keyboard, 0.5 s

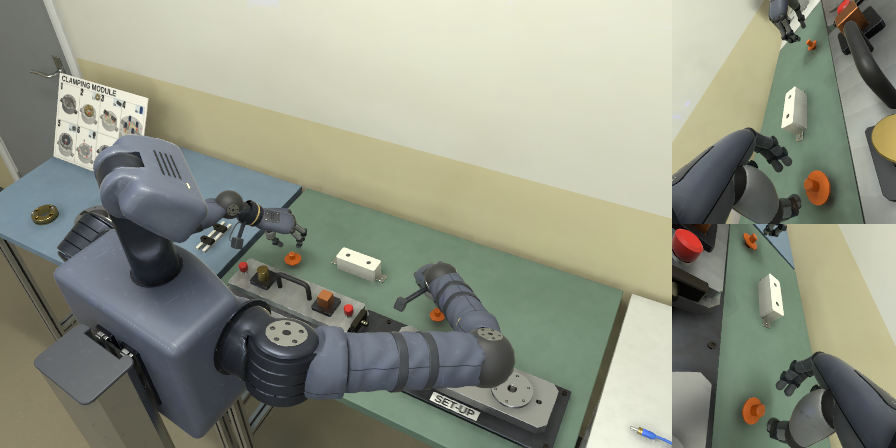R 172 1142 986, 30 95 12, -37 0 93, 35, tips 14 22 125, 24 72 126, 7 72 126, -10 41 66, -21 39 60. L -200 1145 1209, 14 95 28, -99 13 4, 35, tips 15 -22 124, 24 -72 125, 6 -72 125, -10 -40 66, -22 -39 60. Camera 2078, -4 67 74, 100 6 0

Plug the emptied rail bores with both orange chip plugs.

R> d8 f6 w2 q1 L> d2 f6
